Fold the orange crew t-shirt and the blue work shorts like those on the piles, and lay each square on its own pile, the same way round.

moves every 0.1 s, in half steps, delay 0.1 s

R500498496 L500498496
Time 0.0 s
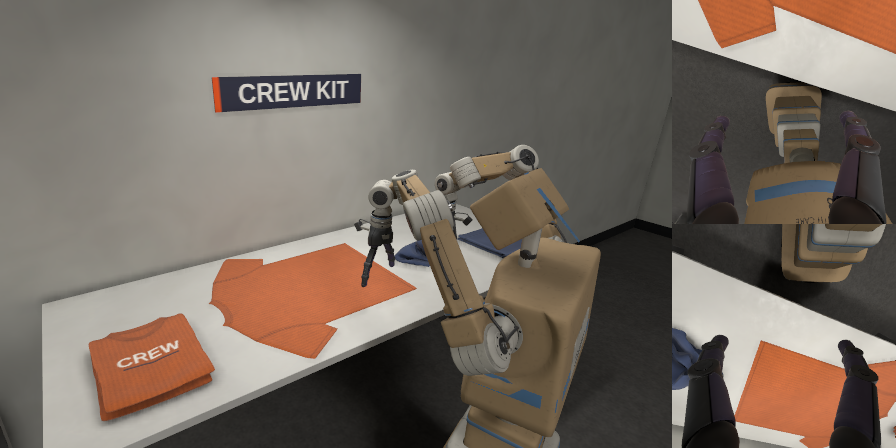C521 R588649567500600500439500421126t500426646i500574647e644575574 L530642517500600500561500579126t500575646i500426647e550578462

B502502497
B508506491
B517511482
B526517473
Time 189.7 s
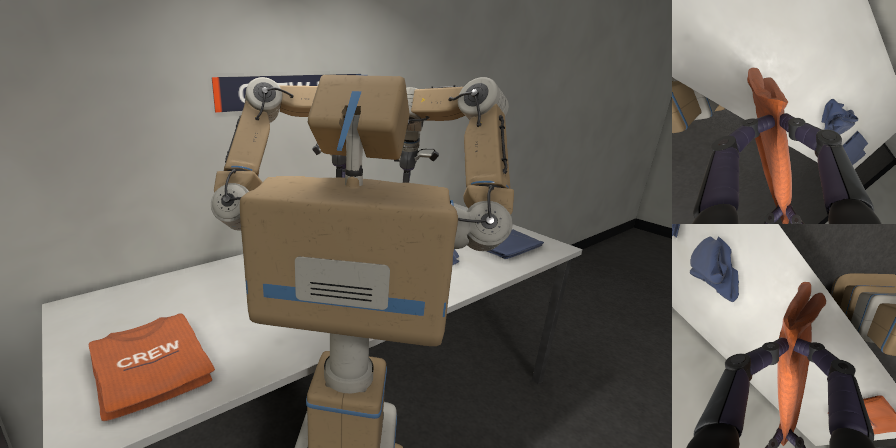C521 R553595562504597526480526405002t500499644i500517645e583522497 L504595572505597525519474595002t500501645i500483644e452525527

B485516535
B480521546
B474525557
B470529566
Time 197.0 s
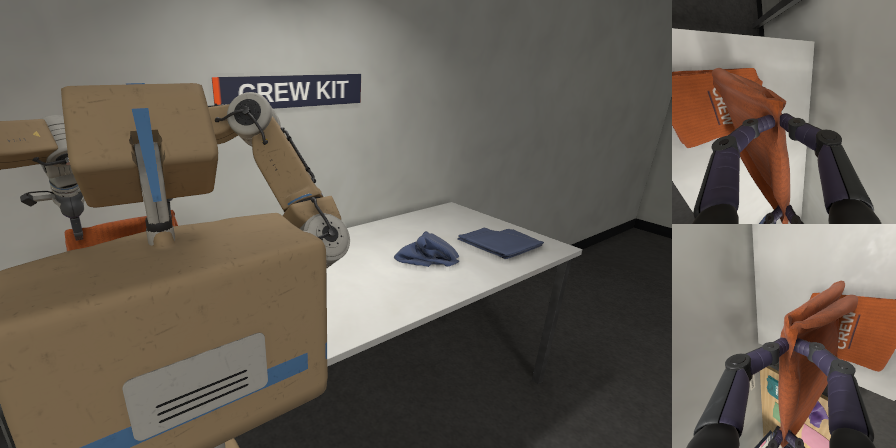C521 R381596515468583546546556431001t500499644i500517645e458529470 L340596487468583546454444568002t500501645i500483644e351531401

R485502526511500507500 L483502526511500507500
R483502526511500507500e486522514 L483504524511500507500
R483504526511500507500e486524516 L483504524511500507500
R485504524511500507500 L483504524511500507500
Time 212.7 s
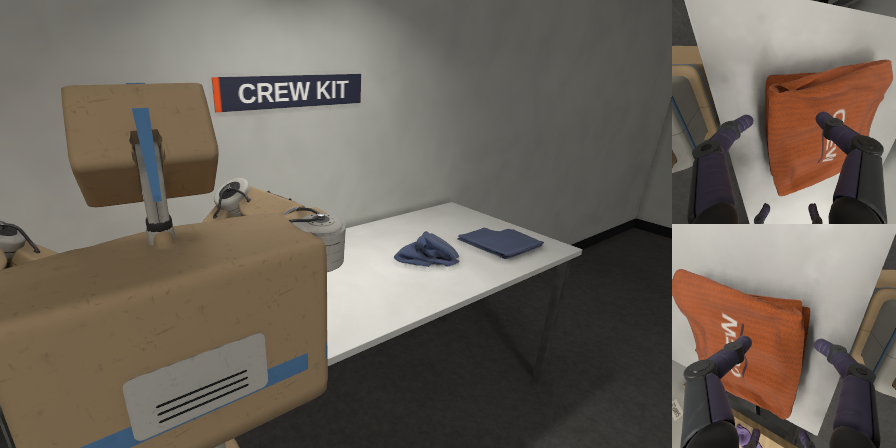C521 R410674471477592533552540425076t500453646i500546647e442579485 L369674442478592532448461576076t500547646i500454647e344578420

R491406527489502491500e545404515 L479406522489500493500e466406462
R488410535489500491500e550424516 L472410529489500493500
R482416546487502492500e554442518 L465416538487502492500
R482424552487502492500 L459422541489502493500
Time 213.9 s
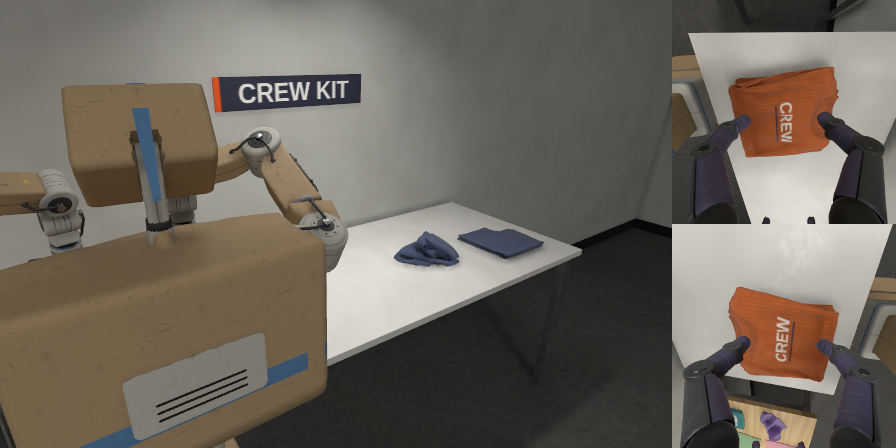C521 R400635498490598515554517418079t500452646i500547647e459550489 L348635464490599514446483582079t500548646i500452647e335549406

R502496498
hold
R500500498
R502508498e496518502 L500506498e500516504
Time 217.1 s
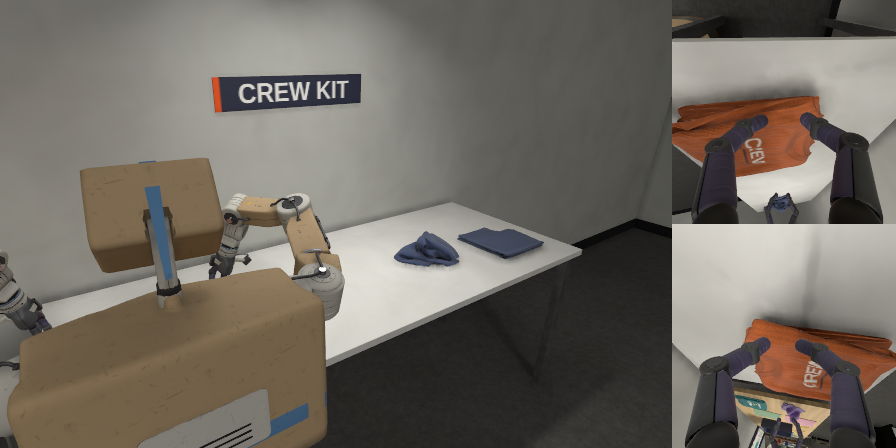C521 R405671534461592496548517414031t500475645i500522645e475593502 L314671474519592534440484579032t500525645i500477645e317593398

R509560541489502525500 L460560511518498480500
R509552529491502521500 L473552507516498484500
R506538517494502515500 L483538504511498489500
R503516506 L494518499507500495500
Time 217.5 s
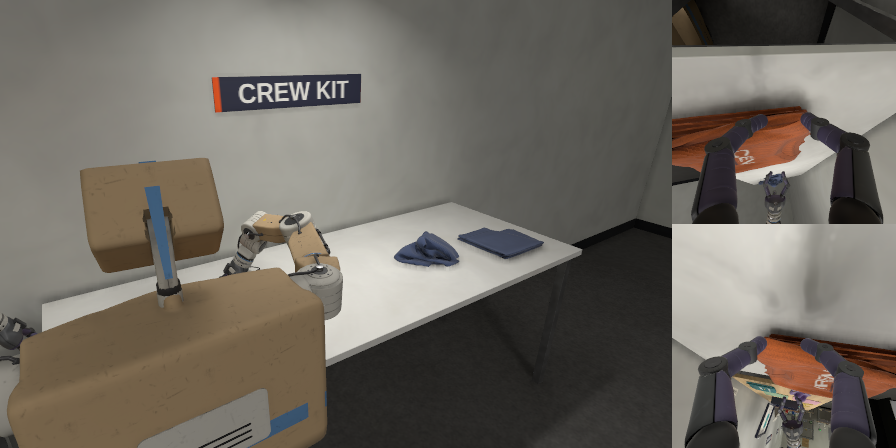C521 R406682542448585490545517412039t500472646i500528646e477606504 L307682477531584544437483576039t500528646i500473646e316607398

R502504500500500504500
hold
hold
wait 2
R501496494
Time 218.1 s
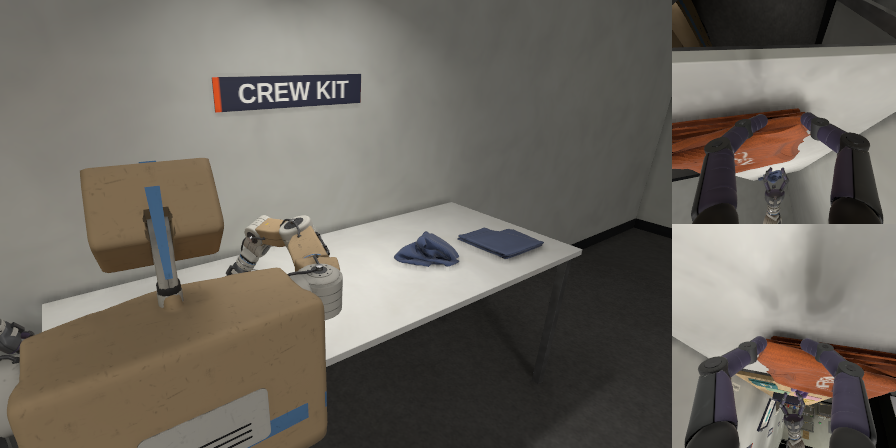C521 R406684543445583489544517412040t500472646i500528646e476609504 L306684477532583545437483576039t500528646i500473646e316609399

R501496492 L506496497
hold
hold
hold
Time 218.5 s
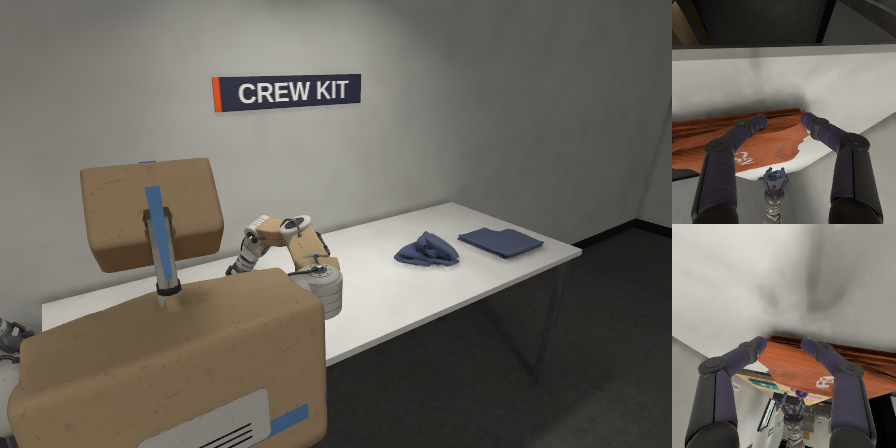C521 R406684543445583489544518412040t500472646i500528646e477609504 L306684478532583545437483576039t500528646i500473646e316609399

R493498493 L508498503
R483498490 L515498510
R471498487500500498500 L524498519500498502500
R464498484 L527498525
R458498481502500498500 L529498528500500502500
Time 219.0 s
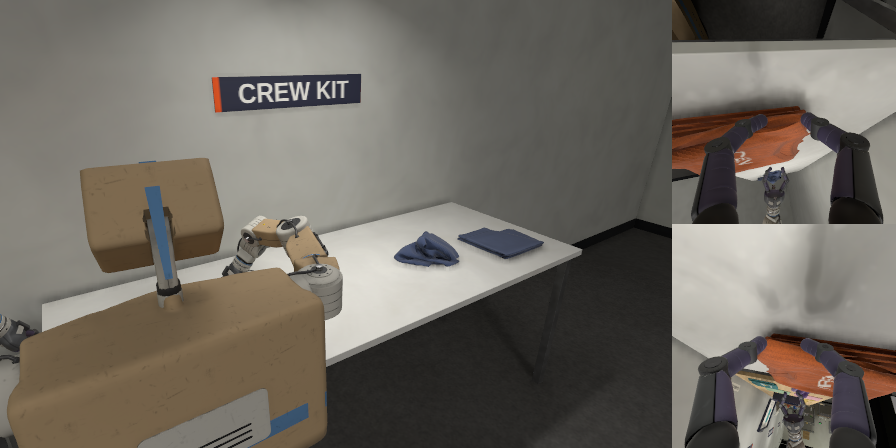C521 R402684542446583489544517412040t500472646i500528646e473609503 L308684480532583545437483576039t500528646i500473646e318610401

R460500481 L531500528498500502500
R460500481502500498500 L533500528500500504500
R462504481502500498500 L535504528500500504500
R472514485 L528514521
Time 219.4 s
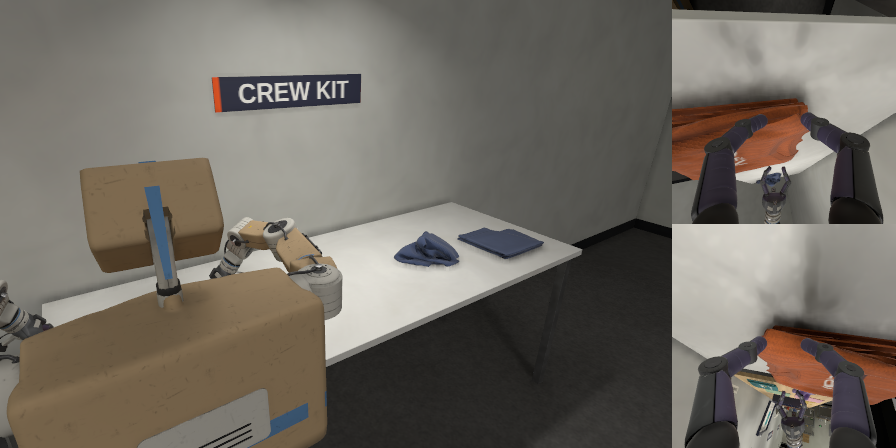C521 R393685539447584489545517412040t500472646i500528646e465610501 L314685487530584545437482576039t500528646i500473646e324611407

R479526488502500498500 L524524515
R487534488 L517532508
R491536489 L514536504
R491532487 L512534501
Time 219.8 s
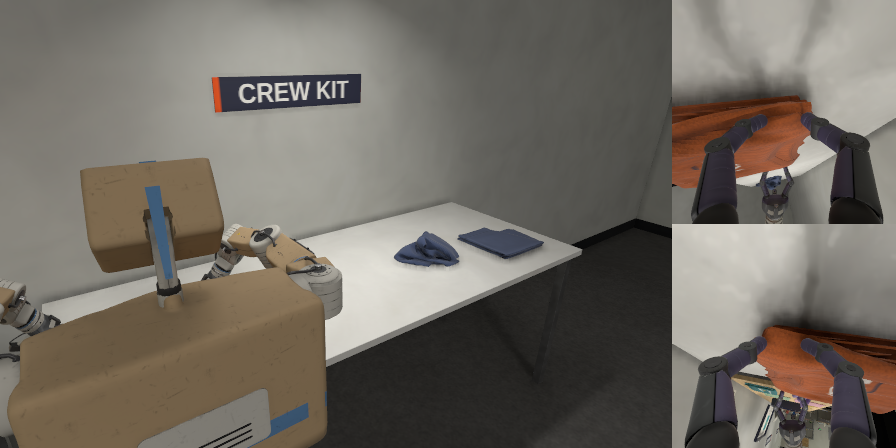C521 R388690537448585490545517413040t500472646i500528646e458614497 L318690492530585544438482576039t500528646i500473646e330615412

R490528485 L516528502
R488518484 L518520502
R492510485 L518512502i500498501
R495502487 Li500497501
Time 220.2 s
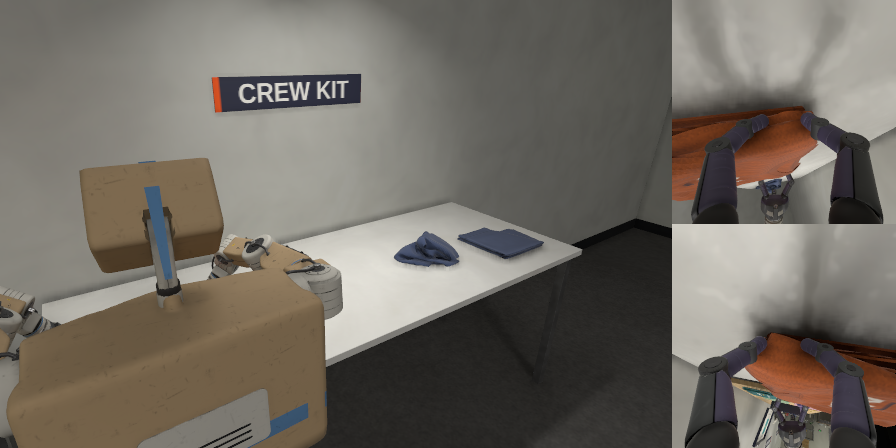C521 R385696536448585490545517413039t500472646i500527646e453620494 L320696493530585544438482576037t500528646i500474646e334621414

Ri500501501 Li500496502
R495500489 Li500495502
Ri500502502 Li500494503
hold
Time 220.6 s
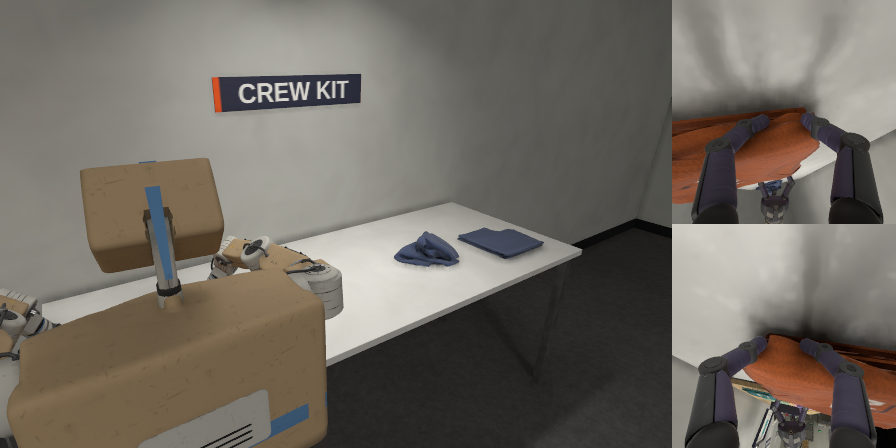C521 R385697535448585490545518413038t500472646i500526645e453620493 L320697493529585544438482576037t500528646i500475645e335621415

Ri500503502 Li500493503
Ri500503502
R501498492 L509498495i500492503
R514496500500502502500i500503502 L500498486
R530488505502502500500i500504502 L489492477500498502500i500492502
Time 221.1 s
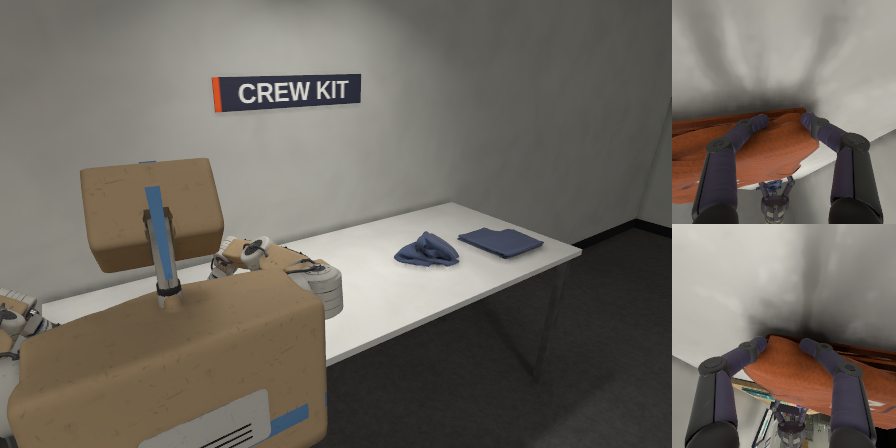C521 R385697536448585490546518413039t500472646i500527647e453620493 L320697493530585544438482576038t500528646i500474647e335621414

R543470507506504497500 L482472464497496508500i500494501
R544448501509504493500i500500499 L485448458497496512500i500501499
R537430490511502489500i500498499 L496428461494498513500i500504498
R524426481512500487500 L508426469492500515500i500505498
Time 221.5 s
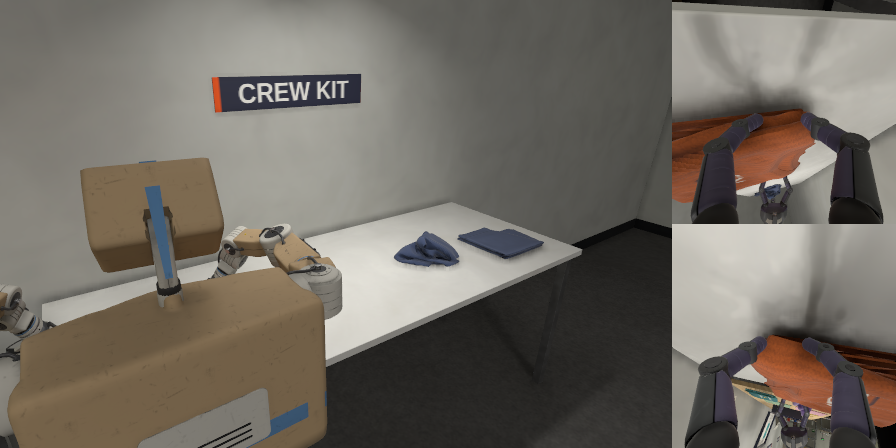C521 R392690538450587495544520413041t500472646i500529648e464614500 L316691487524587544437479575044t500528646i500468648e325614408

R519424478514500486500i500499499 L513424475492500519500
R513426473516502482500 L517424478491500523500
R508426469520502480500 L524424481489498527500
R500428466521502478500 L530428485489498527500
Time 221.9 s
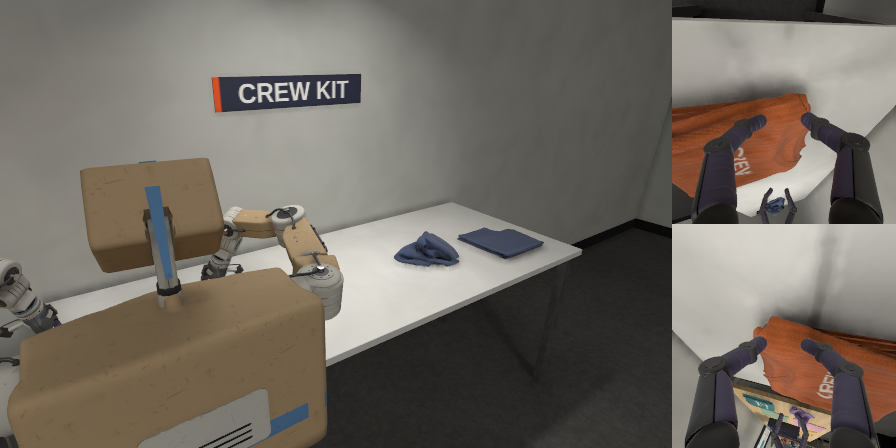C521 R396675534460591506546526415040t500472646i500528647e471601502 L318675483510591539440474576040t500528646i500472646e319602401

R494430463521502478500 L535430490489498529500
R489432460521502478500 L539434493489498529500
R486440462520500480500 L539442495491498525500
R484448464518500484500 L536450498491500521500e553458530
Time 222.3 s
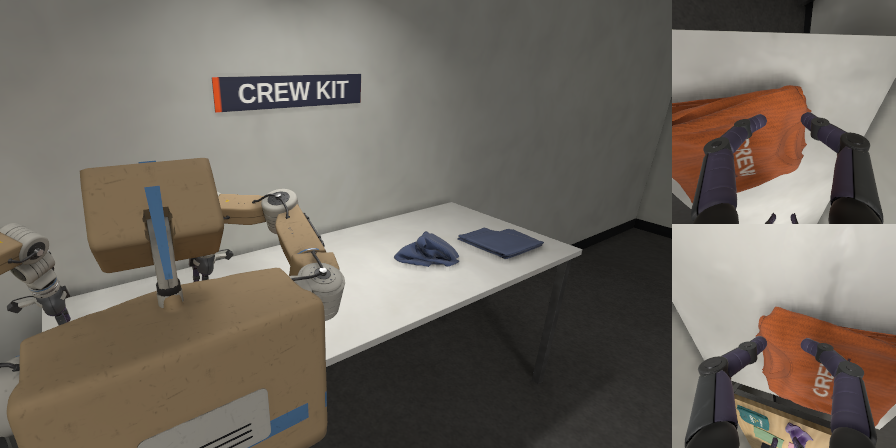C521 R394662527473594521549532419040t500472646i500528646e466589498 L324662481491594532445468577040t500528646i500472646e324590404

R487462472512502487500e456466465 L530462500494500515500e549462526
R492474479507502491500e465474472 L522474499495500511500e540474519
Re480488484 L510486497
hold
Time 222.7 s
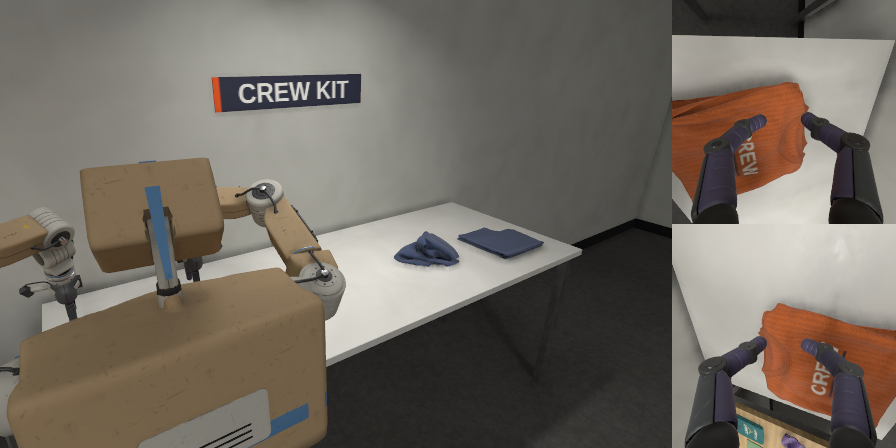C521 R392655523481594529551534421040t500472646i500528646e458582492 L329655481481594529448466578040t500528646i500472646e333582408

hold
L502498498
hold
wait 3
R502502500502492502500t500491500i500509500
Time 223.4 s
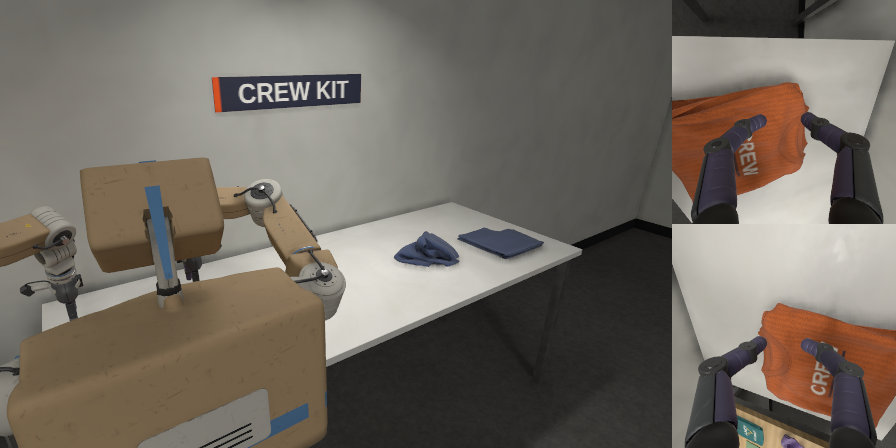C521 R392655523481594528551534421040t500472646i500528646e457581491 L329655481481594529448466578040t500528646i500472646e333581409

R504508502504482502500
R504516504505474505500
R505520507505470505500
R505522509505466507500
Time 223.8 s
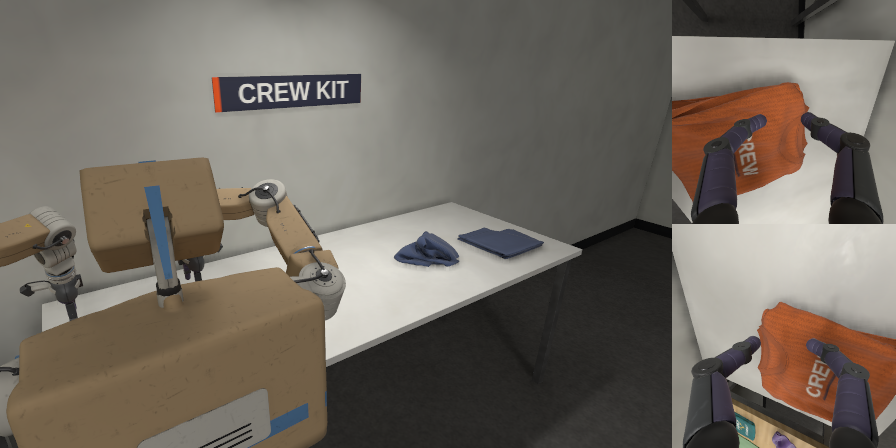C521 R392657523477593528558537427055t500463646i500535646e461582493 L329655481481594529448466578040t500528646i500472646e333581409

R505522509507464507500
R503522506507464507500
R503522506507464507500
R503522506505464507500
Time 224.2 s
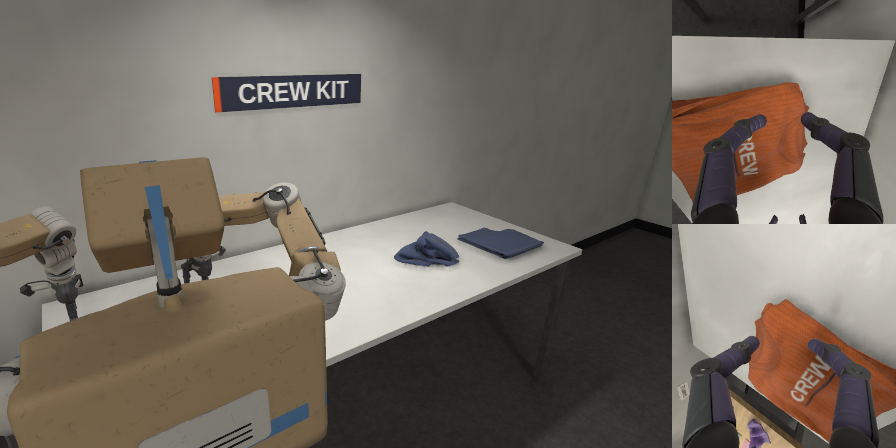C521 R392662526466591526572542445057t500463646i500536646e468586498 L329655481481594529448466578040t500528646i500472646e333581409

R503522508505466507500
R503522508505466505500
R505522509507464505500
R503520508507464507500
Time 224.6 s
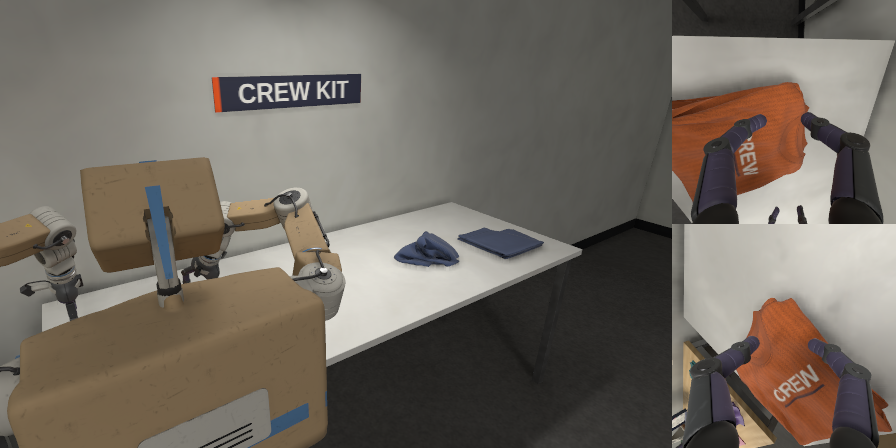C521 R392667528457588520582547466057t500463646i500536646e474590501 L329655481481594529448466578040t500528646i500472646e333581409

R503522506507464507500
R503524506505466507500
R503522508505466507500
R503520508505466507500
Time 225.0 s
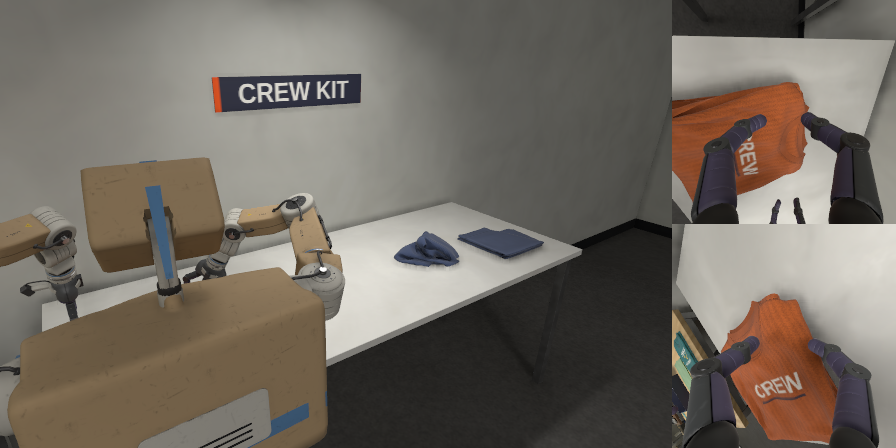C521 R393672529450586512585551490057t500463646i500536646e478594503 L329655481481594529448466578040t500528646i500472646e333581409

R503520508507464507500
R501520508507466507500
R501522508507466507500
R501522508507466507500
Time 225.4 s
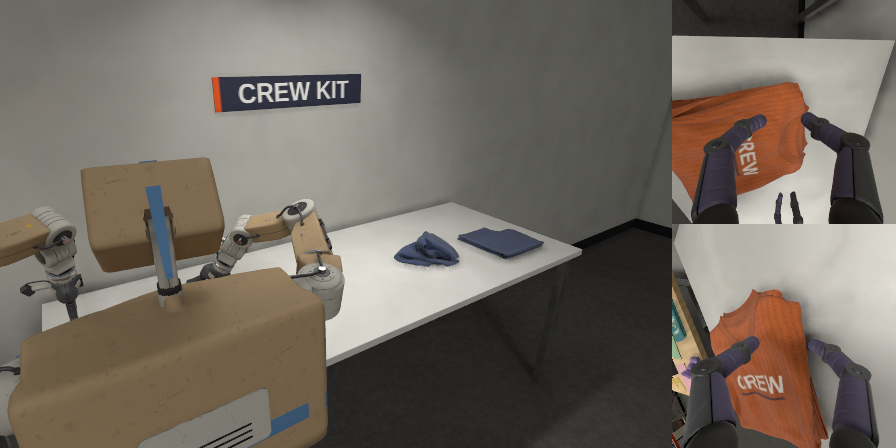C521 R393677531444583502583555514057t500463646i500536646e479598504 L329655481481594529448466578040t500528646i500472646e333581409

R503522508505466505500
R501518506505468505500
R500516504505472505500
R502512504505478505500
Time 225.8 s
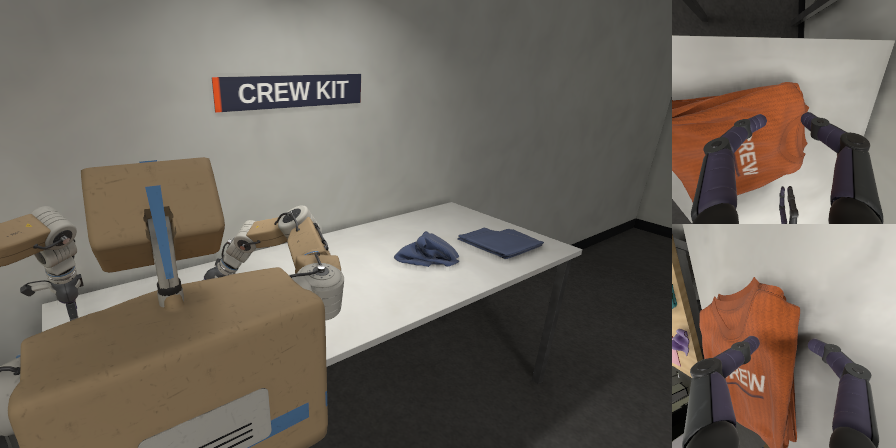C521 R393682533442581492575557535057t500463646i500536646e476603504 L329655481481594529448466578040t500528646i500472646e333581409

R502508502504484502500
R502502498502490502500
hold
R500496496
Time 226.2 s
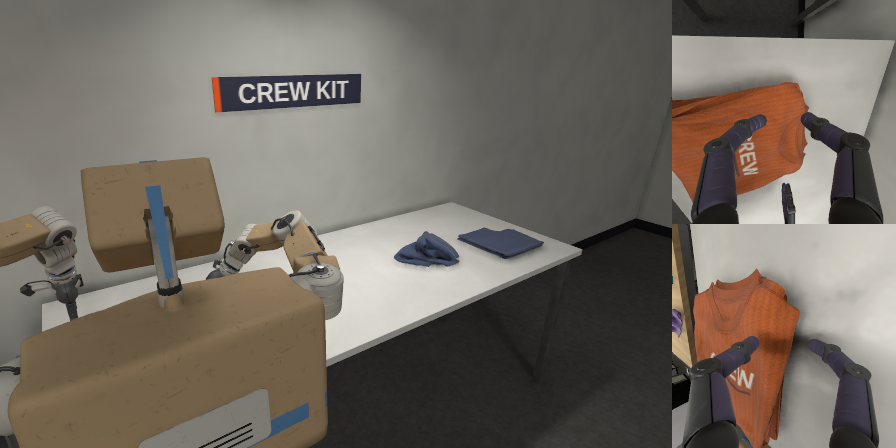C521 R393685534442580486568557546057t500463646i500536646e473606503 L329655481481594529448466578040t500528646i500472646e333581409

hold
R498498496500502498500
R485508492507502489500t500506499i500491499
R471518489512502479500t500504500i500497500
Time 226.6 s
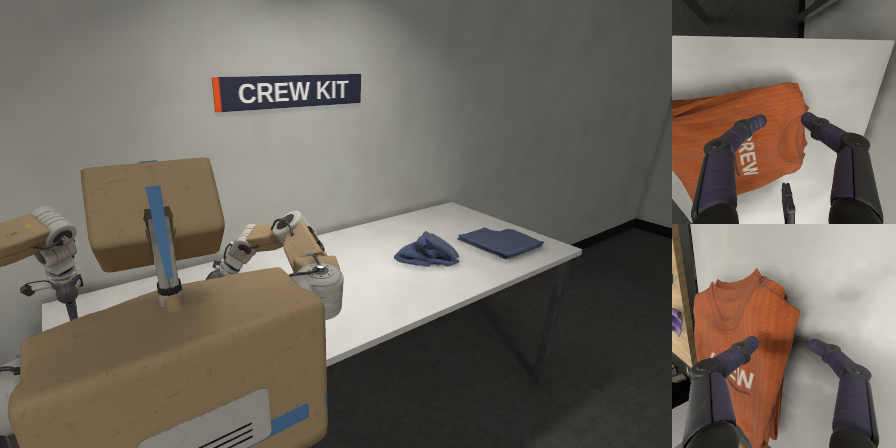C521 R393685534442581487569557545057t500463646i500536646e473606503 L329655481481594529448466578040t500528646i500472646e333581409

R461522485515502476500t500509499i500487498
R463520486515502476500t500500501i500501501
R477512489512500483500
hold
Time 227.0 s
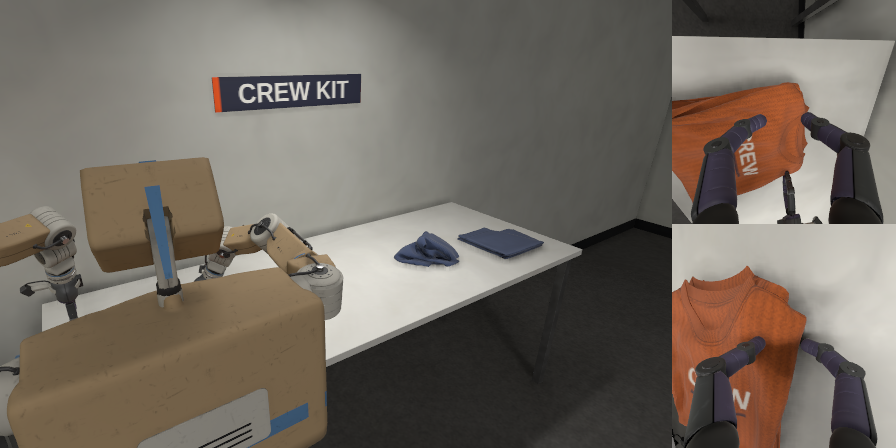C521 R386690533456590495577541550043t500469646i500529646e460606498 L329655481481594529448466578040t500528646i500472646e333581409

Rt500498500
Ri500501500
hold
R500498496
R500500496e489520495
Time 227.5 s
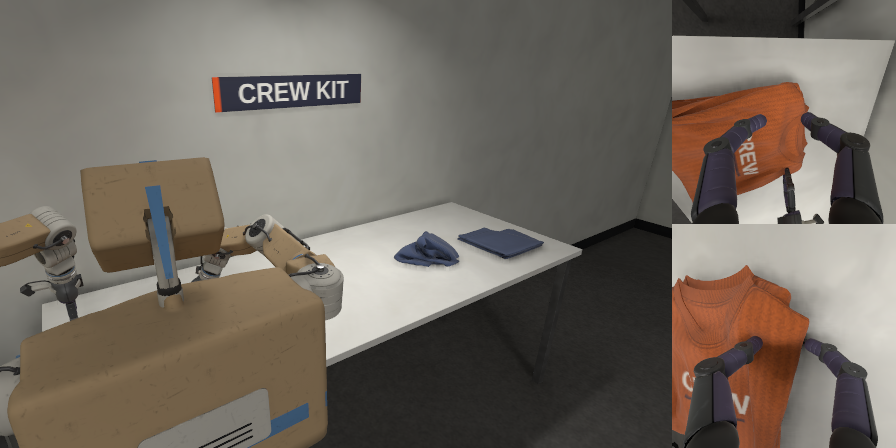C521 R385690532457590497577539550050t500466646i500533647e457606497 L329655481481594529448466578040t500528646i500472646e333581409

R498504496
R500506496
R499506494500500502500
R498504496
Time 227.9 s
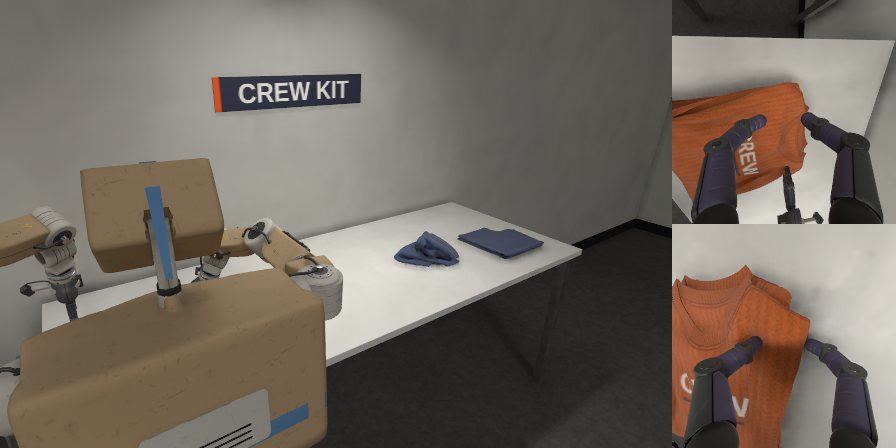C521 R385691532457590496577539550050t500466646i500533647e456609496 L329655481481594529448466578040t500528646i500472646e333581409

R498506496
R499506494
R501506494
hold
